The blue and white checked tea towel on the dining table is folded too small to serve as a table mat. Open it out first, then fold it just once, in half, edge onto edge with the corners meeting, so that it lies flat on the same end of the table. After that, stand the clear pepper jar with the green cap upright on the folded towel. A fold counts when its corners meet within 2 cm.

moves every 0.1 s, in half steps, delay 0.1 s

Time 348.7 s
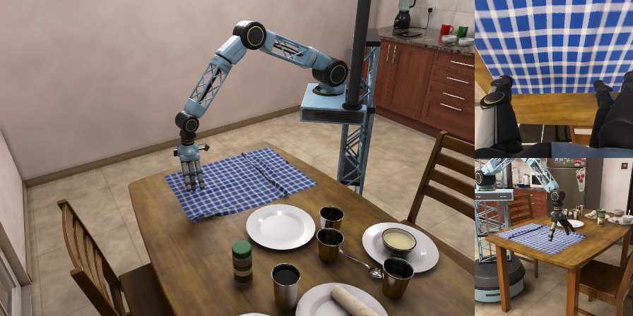C530 R424728598492600497540501408152t500408676i530625657m500591678r470625657e503584647

R465536471498494502500
R482536489
R491532495
R498526498
R502524500
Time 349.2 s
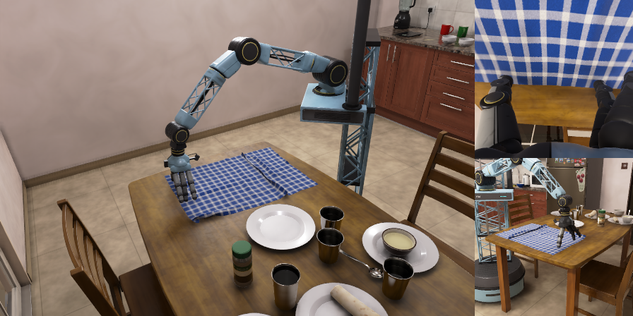C530 R417736593491600496544501410152t500408676i530625657m500591678r470625657e499595645

R500514502
hold
Rm500499500
R502504500
Rm500498500
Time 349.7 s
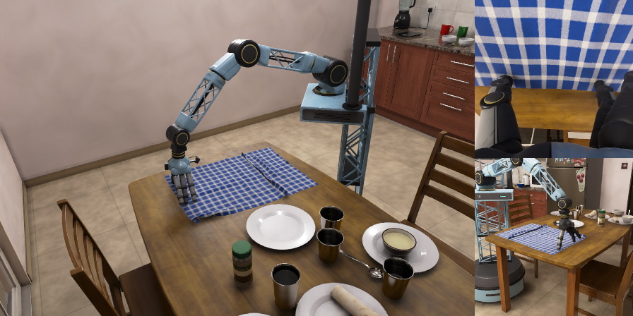C530 R417738593491599496544500410152t500407676i530625657m500592678r470625657e499596645

Rm500498501
Rm500497501
R498504498
R491506493
R482504489500498500500t500500501m500497502
R475504484500496500500
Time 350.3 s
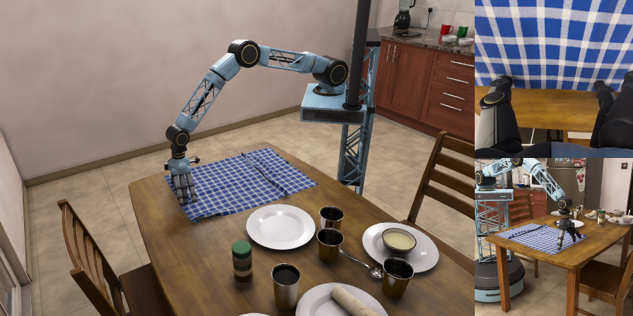C530 R416739592491599496544500410152t500407675i530625657m500591677r470625657e499598645

R473506482500494500500t500501501
R473506480t500502501
R473508480500496500500
R474508478500496500500
R475508480500496500500t500502500
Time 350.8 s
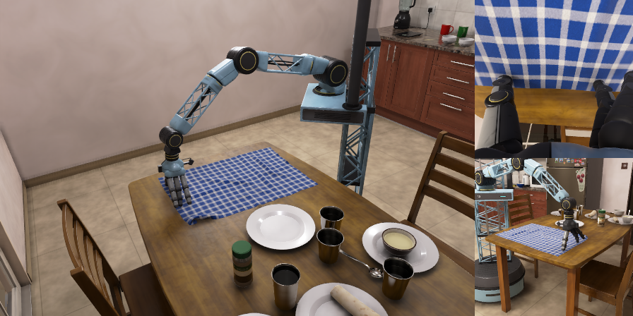C530 R410738587491599495548500412152t500406676i530625657m500590678r470625657e497606643

R479508483500496500500
R484508488t500503500
hold
R498506498
hold
